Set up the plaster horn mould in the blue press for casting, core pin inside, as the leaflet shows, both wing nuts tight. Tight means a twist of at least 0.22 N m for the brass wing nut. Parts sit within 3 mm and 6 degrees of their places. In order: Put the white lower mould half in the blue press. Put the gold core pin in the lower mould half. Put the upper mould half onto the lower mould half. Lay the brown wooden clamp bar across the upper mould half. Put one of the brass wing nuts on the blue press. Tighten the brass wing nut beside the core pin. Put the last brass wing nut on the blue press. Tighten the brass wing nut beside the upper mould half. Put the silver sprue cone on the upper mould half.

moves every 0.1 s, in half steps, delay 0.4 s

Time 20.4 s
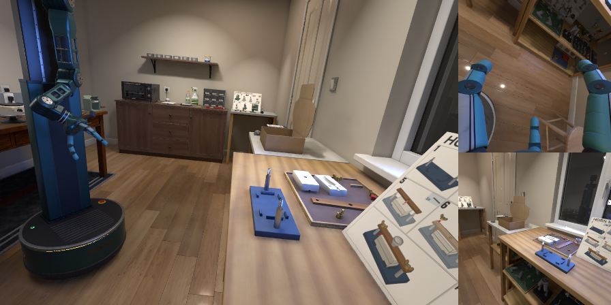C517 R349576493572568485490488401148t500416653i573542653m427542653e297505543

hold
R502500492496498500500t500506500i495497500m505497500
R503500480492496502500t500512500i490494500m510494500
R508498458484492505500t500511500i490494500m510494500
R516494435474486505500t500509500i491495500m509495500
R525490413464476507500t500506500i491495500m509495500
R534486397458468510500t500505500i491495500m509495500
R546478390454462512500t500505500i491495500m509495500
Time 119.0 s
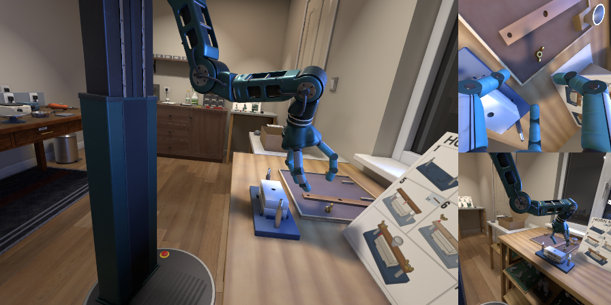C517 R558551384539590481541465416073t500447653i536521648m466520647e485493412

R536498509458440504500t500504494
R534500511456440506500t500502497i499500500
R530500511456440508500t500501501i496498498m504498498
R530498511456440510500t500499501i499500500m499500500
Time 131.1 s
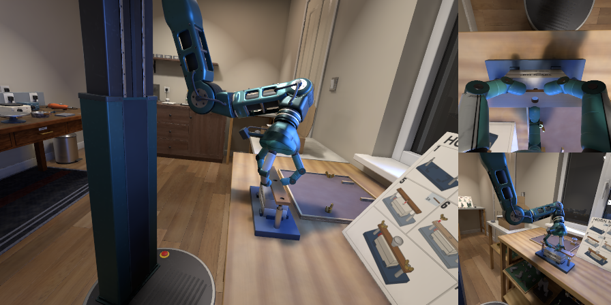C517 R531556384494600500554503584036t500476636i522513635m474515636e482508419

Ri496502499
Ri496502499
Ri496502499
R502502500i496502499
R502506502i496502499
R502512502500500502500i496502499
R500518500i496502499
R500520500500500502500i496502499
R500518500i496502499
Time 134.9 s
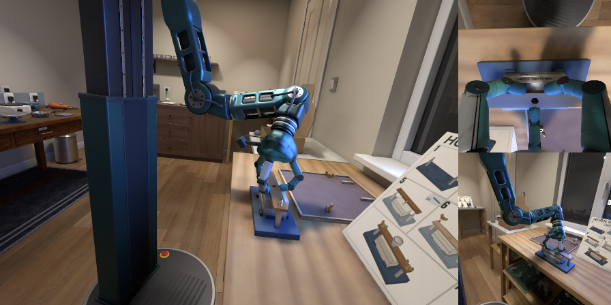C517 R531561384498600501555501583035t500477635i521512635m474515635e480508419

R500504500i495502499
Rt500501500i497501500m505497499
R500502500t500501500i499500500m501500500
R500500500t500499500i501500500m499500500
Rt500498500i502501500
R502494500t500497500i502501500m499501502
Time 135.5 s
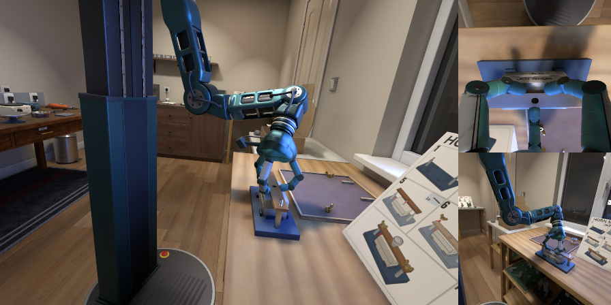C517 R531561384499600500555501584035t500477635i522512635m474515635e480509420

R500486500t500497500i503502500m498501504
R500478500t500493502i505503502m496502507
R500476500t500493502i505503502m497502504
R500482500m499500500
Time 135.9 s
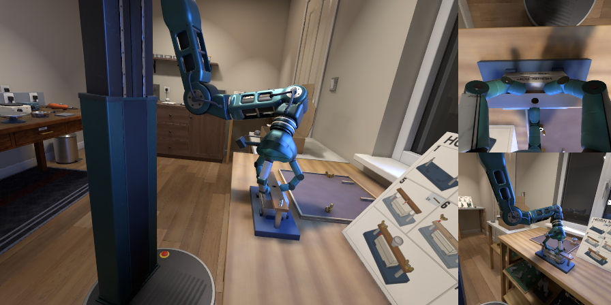C517 R531561384498600500555501584038t500476635i522513635m473516635e480509420

R500490500m502499496
hold
R500500500
hold
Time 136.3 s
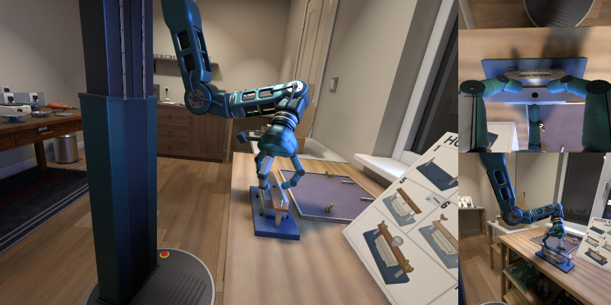C517 R531558384498600500555501583047t500470637i526515636m470518641e480508419

Rt500499502i501501502m499501502
Rt500489509i510506509m490506509
Rt500472515i525515515m475515515
Rt500461513i534520513m466520513
Rt500464505i530517506m470517506
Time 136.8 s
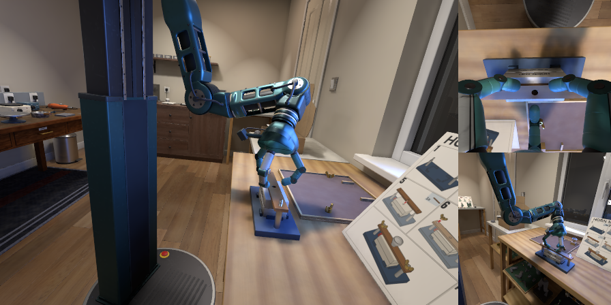C517 R531556384498600500555501583050t500467638i529517637m471517638e480508419

Rt500477499i520512499m480511499
Rm491505498
Ri504502499
hold
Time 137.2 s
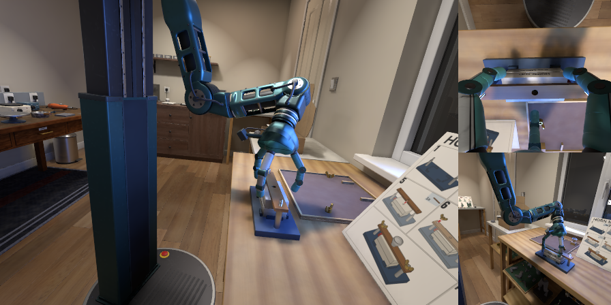C517 R531556384498600500555501583120t500432654i559534654m441534654e480508419

hold
hold
R504486498500500494500t500508500i495497500m505497500
R508472498497500486500t500513500i490494500m509495500
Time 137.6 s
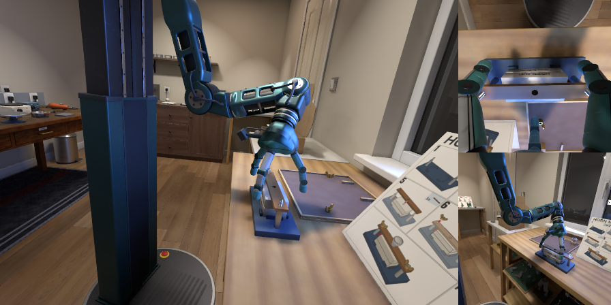C517 R531556384498600500555501583148t500416652i573542652m428542652e480508419

R514456495499504474500t500512500i490494500m510494500
R522446493501508462500t500508500i490494500m510494500
R534442489502514448500t500505500i490494500m510494500
R540446489506520438500t500504500i490494500m510494500
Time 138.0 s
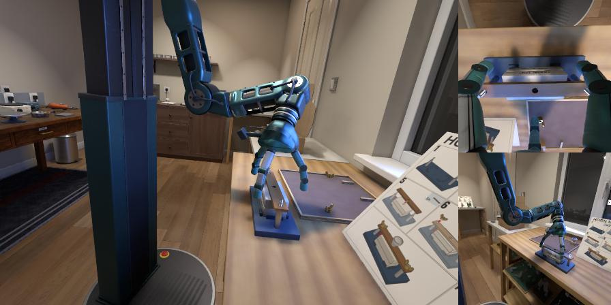C517 R532554384501600500555499583143t500421652i570540653m431540653e480508419

R542456488512528436500t500505500i490494500m510494500
R542466488516534437500t500507500i490494500m510494500
R542476490522538441500t500508500i490494500m510494500
R540482493526540443500t500509500i490494500m510494500
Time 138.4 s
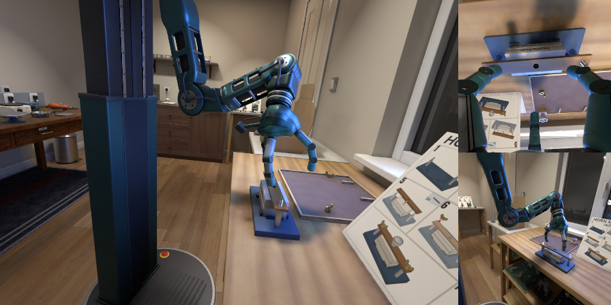C517 R538543382531595499558482579115t500432653i556532653m444532653e475510420

R538486495530544447500t500509500i490494500m510494500
R536490495534546451500t500509500i490494500m510494500
R534492497538548455500t500508500i489494500m511494500
R532494499541548458500t500511500i489494500m511494500
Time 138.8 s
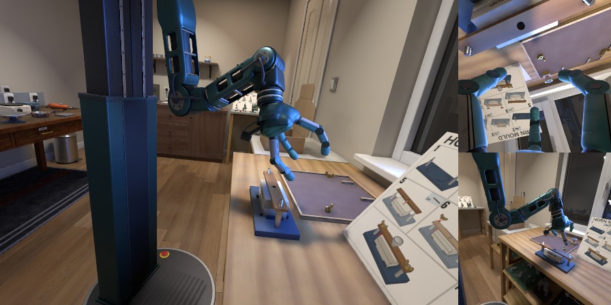C517 R548536380568573497560446559090t500441653i544525653m456525653e468511421

R532496501543548462500t500512500i489494500m511494500
R530498501545548466500t500512500i489494500m511494500
R526498503549548470500t500512500i489494500m511494500
R524498503551550474500t500512500i495497500m505497500
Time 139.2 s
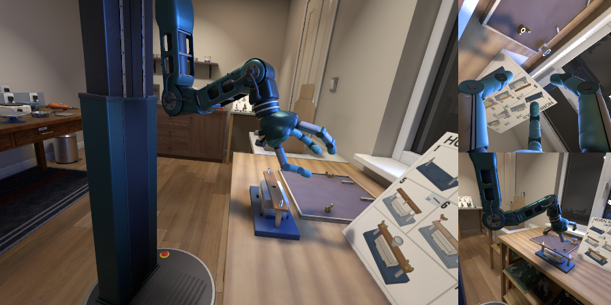C517 R556533379587548486550416522064t500452653i531518653m469518653e462512424

R522500503551550476500t500512500i495497500m505497500
R522500505553548480500t500512500
R520502505555546482500t500502499i494497498m506496498
R518502505558546486500t500502500i499499500m501499500
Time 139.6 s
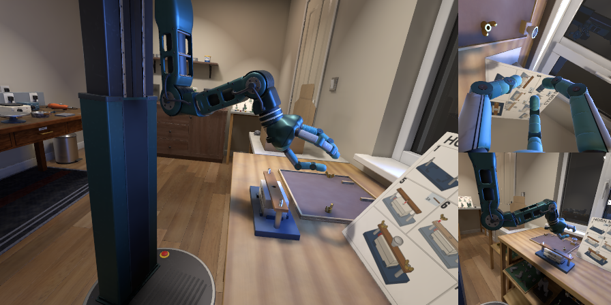C517 R562532379588534468528407478034t500468653i519511653m481511653e461512425

R516504505560546488500t500502499i499499499m501499499
R514504505562544490500t500506499i496497498m504498498
R512508506562542494500t500502500i501500500m499501500
R510508506562540498500i499500500m501500500
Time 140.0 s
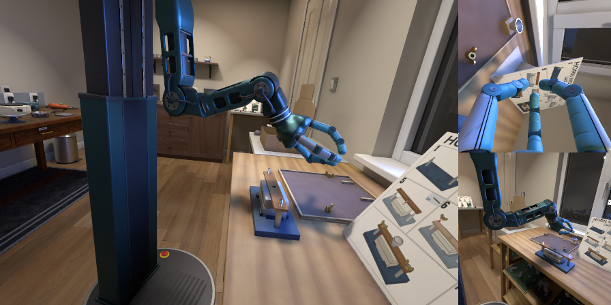C517 R567532379579538452501421438019t500478652i514508652m486508652e463512424

R508510506564538500500t500500501i503502501m497502501
R506514506566536500500i502501501m498501501
R504516506566534504500
R502520506568532506500
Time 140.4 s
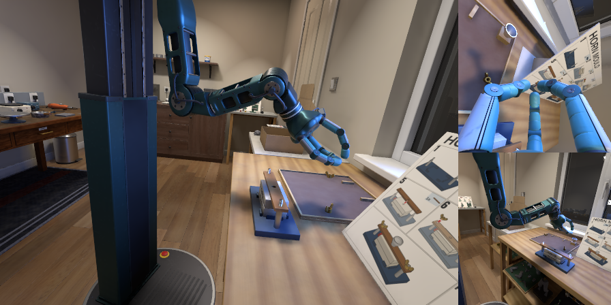C517 R569534381566556450473455415015t500482652i513507651m487507651e468511422

R500524506568528508500
R500530504570524509500
R500542504571518513500
R498554504569514514500
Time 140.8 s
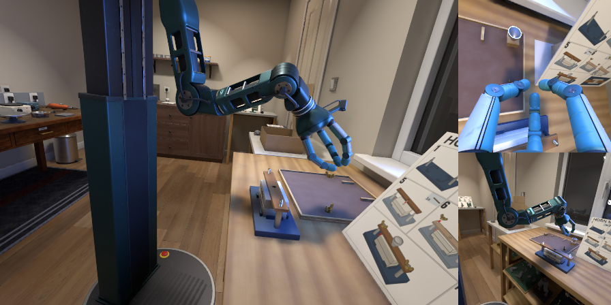C517 R570538383553578467451496413018t500482653i515508652m485509652e474510418

R496560504559508514500
R496558502546504512500
R498550502530500509500
R498536502516500503500
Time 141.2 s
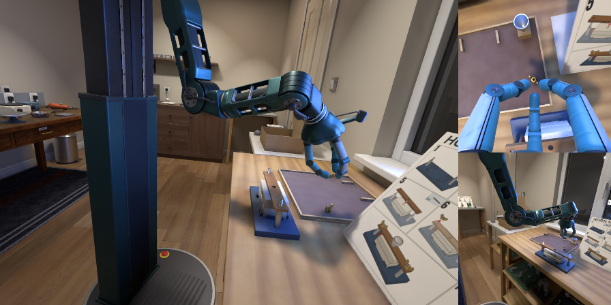C517 R570544384545589497438529427018t500483653i515509652m485509652e480507411

R500520502508500502500
hold
R500500500
hold
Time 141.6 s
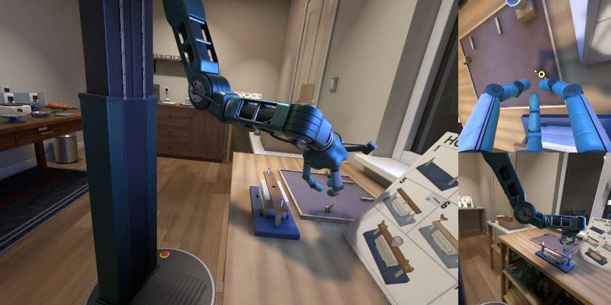C517 R569557386537589528432546444018t500483653i515509652m485509652e486503403

R500502500
R506514496
R512528492498500500500
R514540491
R512544492
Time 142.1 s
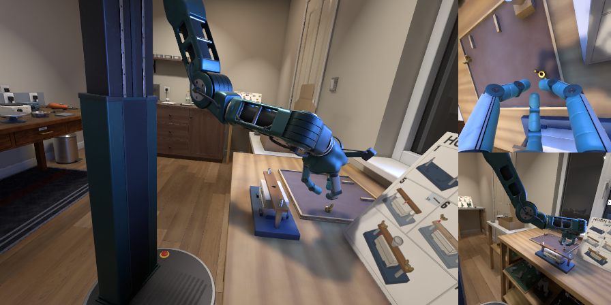C517 R569558386536588530431547445018t500483653i515509652m485509652e487502401

R506534494
R502520498
hold
hold
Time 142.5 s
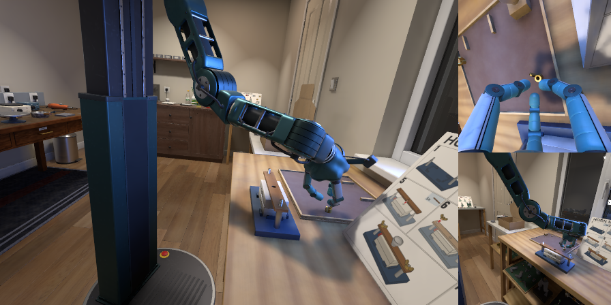C517 R571563385536588530431547444018t500483653i515509652m485509652e490500399

hold
R500500500500502500500
hold
hold
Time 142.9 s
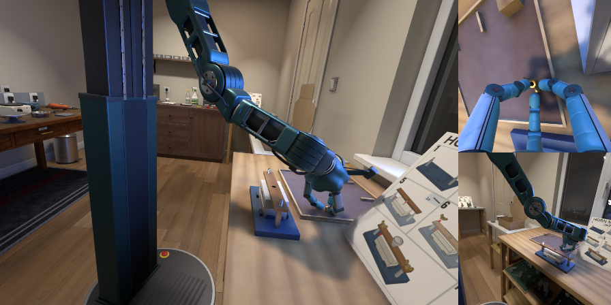C517 R572568384536588530431547444018t500483653i515509652m485509652e493497396

Rt500493499i495497500m505497500
Ri490494495m510494495
Rt500492500i490494495m510494495
Rt500490501i490494494m510494494
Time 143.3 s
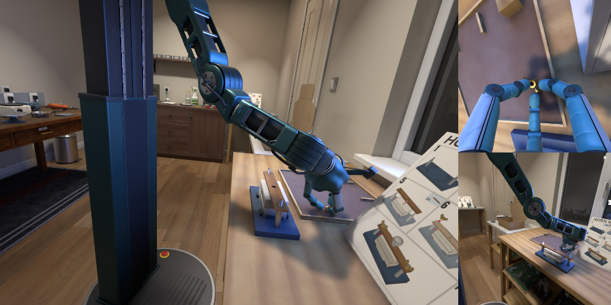C517 R572568384537588529431547445018t500483653i515509652m485509652e493497396

Rt500489501i490494494m510494494
Rt500489500
Rt500489500
Rt500489500
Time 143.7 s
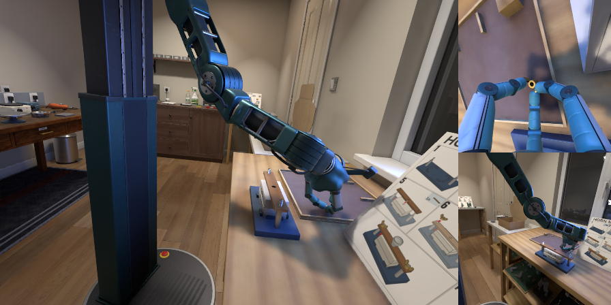C517 R572568384537588529431547445014t500474652i508505650m491505650e493497396

hold
hold
hold
hold
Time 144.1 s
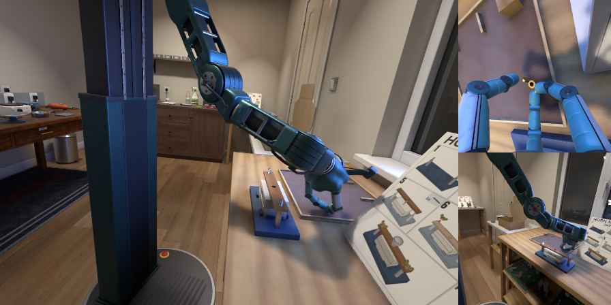C517 R572568384537588529431547445022t500460653i508505650m492505650e493497396

R500492500
R498482500
R492464504
R482448511
R465434519500502498500
R445430530502506498500
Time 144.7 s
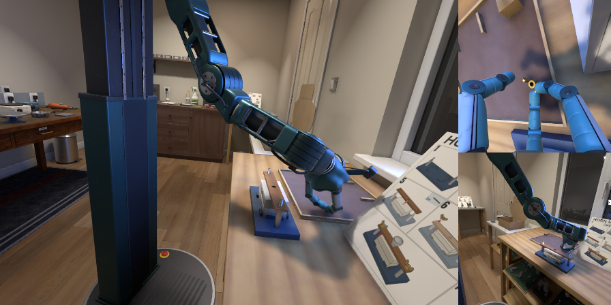C517 R572568384537588529431547445026t500454653i508505650m492505650e493498397

R426436543502508498500
R410448551502508500500
R400464556502508500500
R398478558502508500500
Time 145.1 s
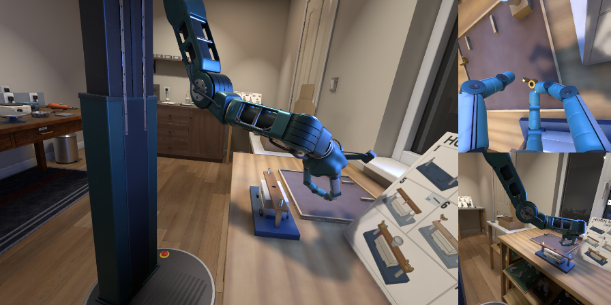C517 R568558386537588529431547445026t500454653i508504650m492505650e485503402

R408490553502508502500
R422498545502508502500
R445504530
R465506519502502500500
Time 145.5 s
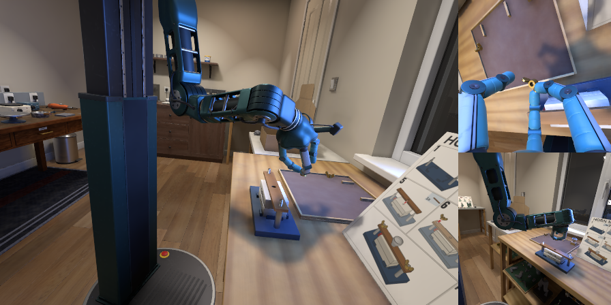C517 R551547396540588527428548450026t500454653i508504650m492505650e468511417

R484504509
hold
R500502500500500502500
hold
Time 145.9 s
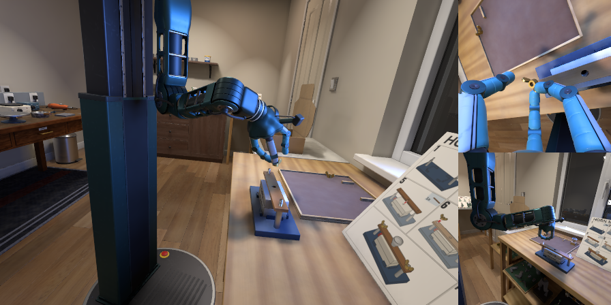C517 R534545405541588525425548454026t500454653i508504650m492505650e454512431

R500500500
hold
R496502498504500498500
R494506498506500496500
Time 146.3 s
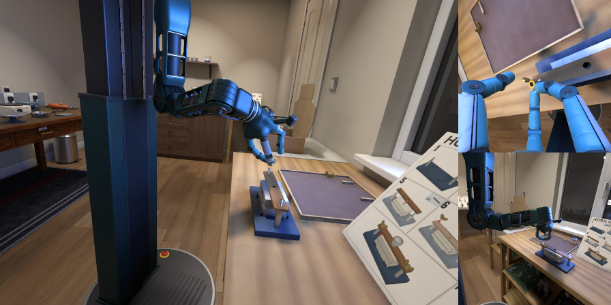C517 R532546406541588525425548454026t500454653i508504650m492505650e452512432

R494508498
R498510500
R500512500
R500512502
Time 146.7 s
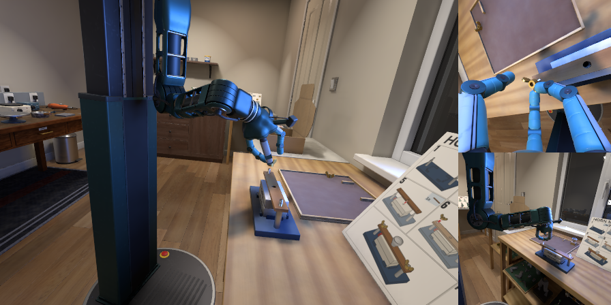C517 R532546406541587527425549455026t500454653i508504650m492505650e452512432

R500510500
R500508500
hold
R500502500
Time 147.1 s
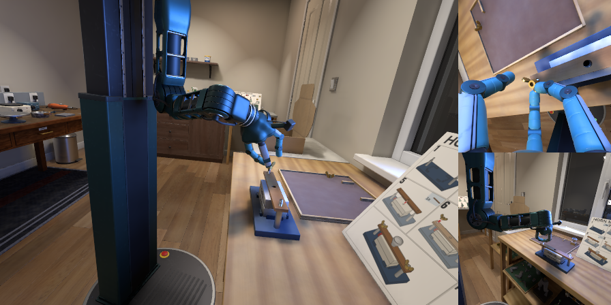C517 R531549406542586528426550456026t500454653i508504650m492505650e452512433

hold
hold
R500502500500500502500
R500506500
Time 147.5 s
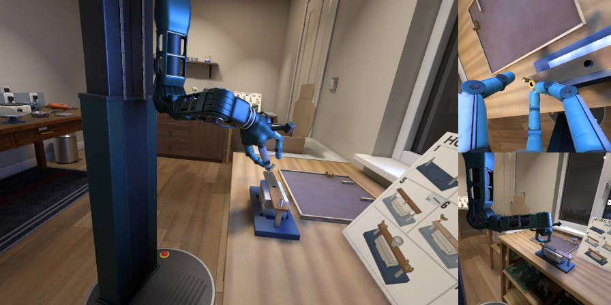C517 R531550406542586528426550456026t500454653i508504650m492505650e452512433

R500508500500500502500
R500506500500500502500
hold
R500500500500500502500
hold
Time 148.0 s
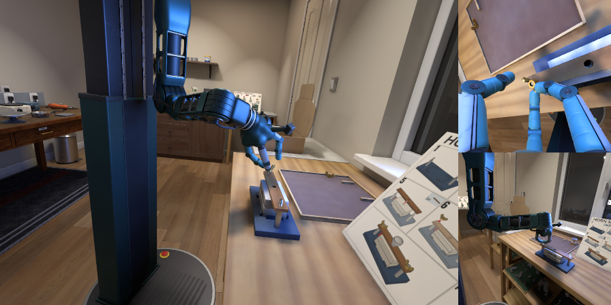C517 R531551406541587528425549456026t500454653i508504650m492505650e452512433

hold
Ri493496496m507496496
Ri498499499m502499499
Ri501500500m499500500
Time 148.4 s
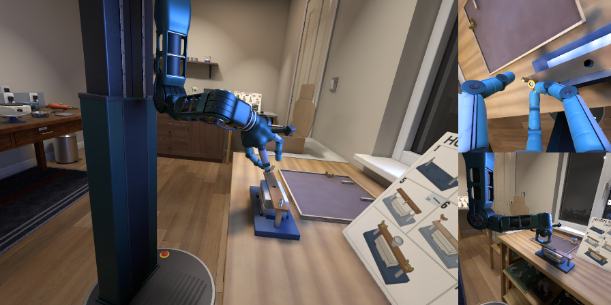C517 R531551406540587528424548456026t500454653i508504650m492505650e452512432

Rt500499500
R500498500t500501500
R500492500498500500500t500502500
R500482500496502504500t500504500
R496476502494502510500t500504500
R494472506489502518500t500504500
R492476510481504531500t500505500i505503501m495503501
R490480512477506539500t500505500i512507502m488507502
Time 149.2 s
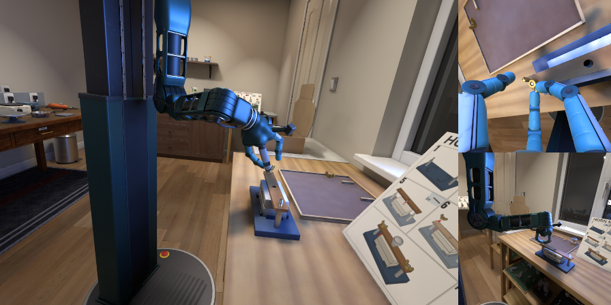C517 R531550406540588527424548455028t500455653i509505650m490506650e452512432

R490488512475506539500t500505500i516509502m484509502
R490496512477506535500t500504499i513508501m487507501
R492502508483504527500t500504500
R494502506489502518500t500504500
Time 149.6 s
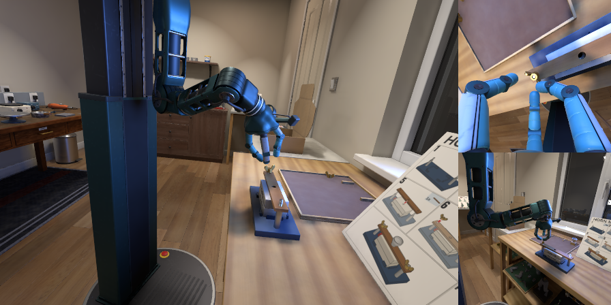C517 R529546407524596517416529454027t500461653i511507651m489507651e452512432

R496502502494502510500m498501500
hold
hold
hold
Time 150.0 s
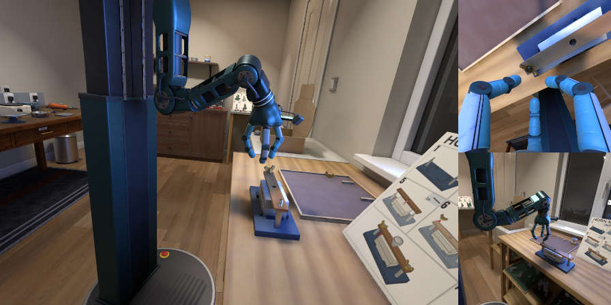C517 R527545409503600502411503454046t500466652i526515652m474515652e455512428

R500510500
R498520500
R498528500
R500530500
R500528500
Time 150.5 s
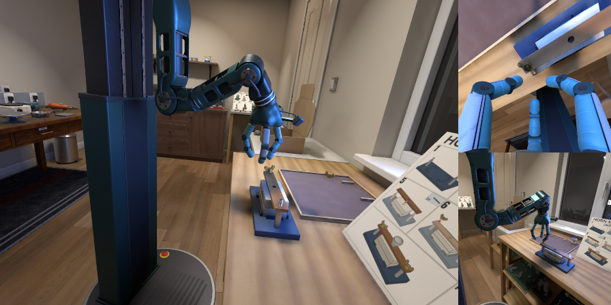C517 R527545409500600500411500455046t500468653i527515652m473516652e456512428

R500520500
R500512500
R502508500
R510504498
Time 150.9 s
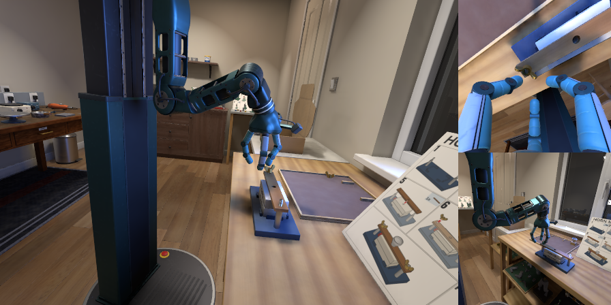C517 R526551409500600500411500455046t500468653i527515652m473516652e455512428

R518500495
R524498487
R523500479
R515500469
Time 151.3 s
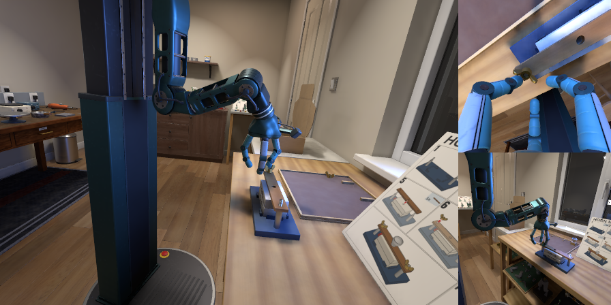C517 R527554409500600500411500455046t500468653i527515652m473516652e454512429

R505500464
R491500464
R479500469
R469500481t500503499
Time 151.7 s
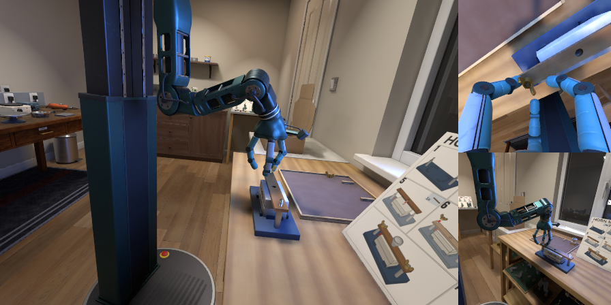C517 R531554406499600501411500455045t500469652i527515652m473516652e458512427

R464500495t500504499
R464500511t500505499
R471500523
R483500533t500505498
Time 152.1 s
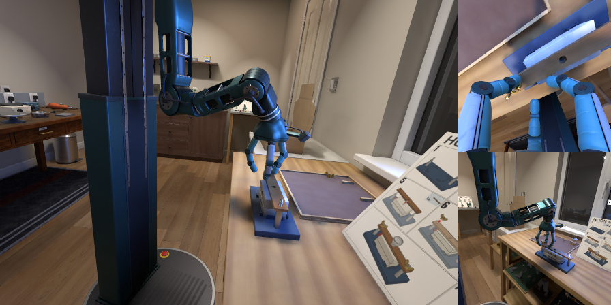C517 R529554400500600500411500455048t500465653i527515652m473516652e459512426

R495500538
R511500536t500501500
R523500529500498500500t500499501
R533500517t500497501
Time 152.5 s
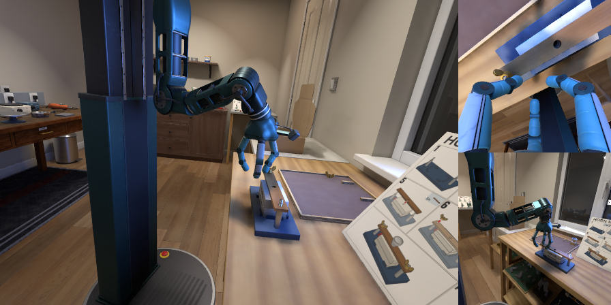C517 R523554402500600500411500455045t500469652i527515652m473516652e454512429

R536500503t500495501
R536500489t500494502
R529500477t500494502
R517500467t500495501
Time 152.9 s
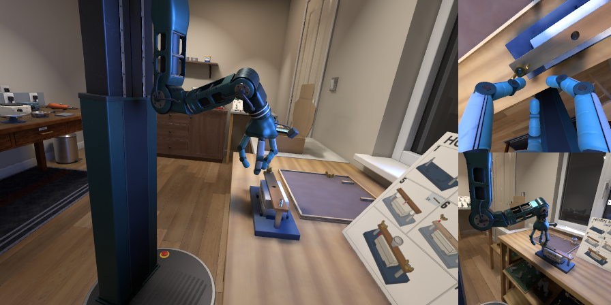C517 R525553408500600500411500455042t500474651i527515652m473516652e452512430

R505500462
R491500464
R479500471t500501500
R467500483t500503500
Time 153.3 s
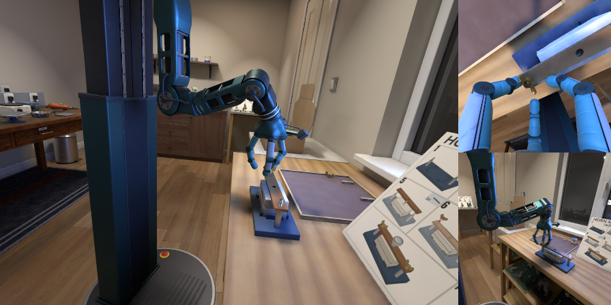C517 R531554406500600501411500454046t500469653i527515652m473516652e458512427

R464500495t500505500
R466500509t500506499
R471500523t500507499
R483500533t500506498
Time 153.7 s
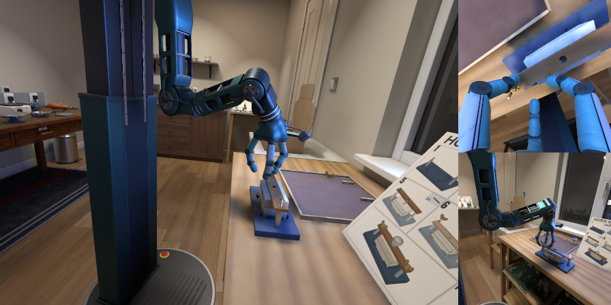C517 R529554400500600500411500454049t500463653i527515652m473516652e459512426

R493500538
R509500538
R521502531
R533502517t500497501
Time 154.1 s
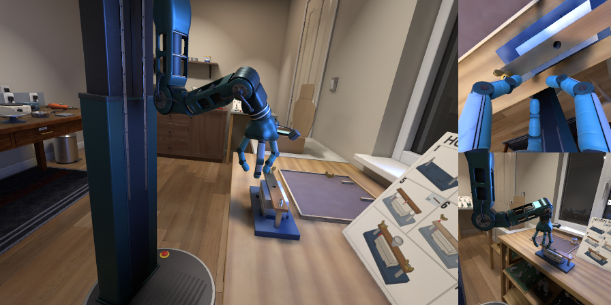C517 R523553402500600500411500455046t500469653i527515652m473516652e454512429

R536502503t500496501
R536500489t500495502
R529500477t500494502
R517500465t500495501
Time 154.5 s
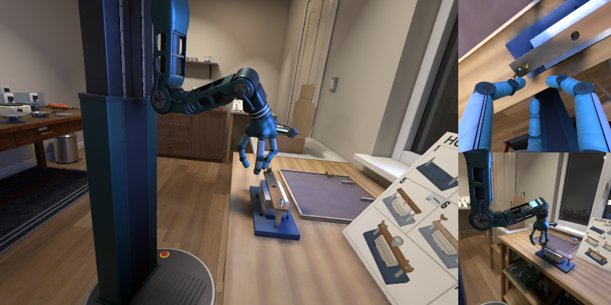C517 R525553408500600500411500455042t500474651i527515652m473516652e452512430

R505500462
R491500464
R479500471t500501500
R467500483
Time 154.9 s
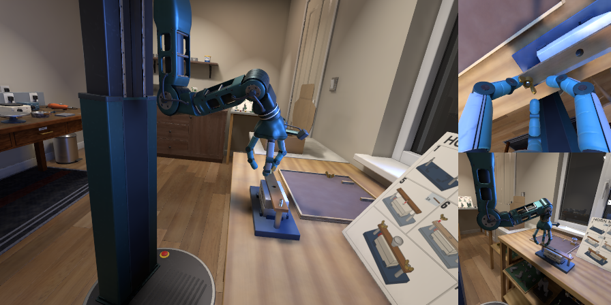C517 R531554406500600501411500454045t500469653i527515652m473516652e458512427

R464500497t500504499
R466500511t500506499
R473500523t500507499
R481500535t500506499
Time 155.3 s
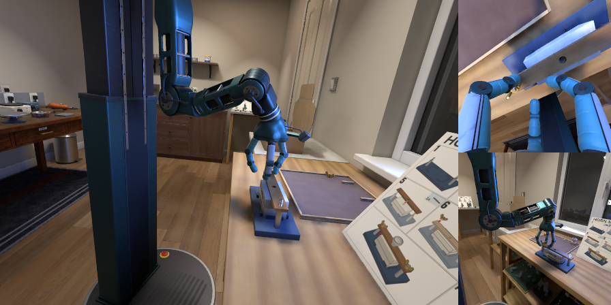C517 R529554400500600500411500454049t500464653i527515652m473516652e459512426

R493500538t500504499
R509500536
R523500529
R533500517t500497501
